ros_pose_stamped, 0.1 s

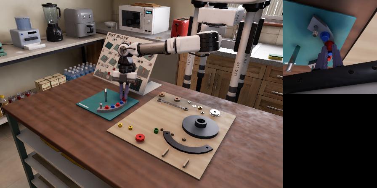R 758 -220 51, 27 13 -95, -43 90 0, 12. Base. Camera 1441 361 536, -73 -51 -46, -58 81 2
pose: {position: {x: 0.7581, y: -0.2202, z: 0.0507}, orientation: {x: -0.218, y: 0.964, z: 0.033, w: 0.148}}
gripper: {position: 0.0125}
base: {forward: 0.0000, left: 0.0000, turn_left: 0.000}

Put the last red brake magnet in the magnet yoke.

pose: {position: {x: 0.7581, y: -0.2202, z: 0.0487}, orientation: {x: -0.218, y: 0.964, z: 0.033, w: 0.147}}
gripper: {position: 0.0000}
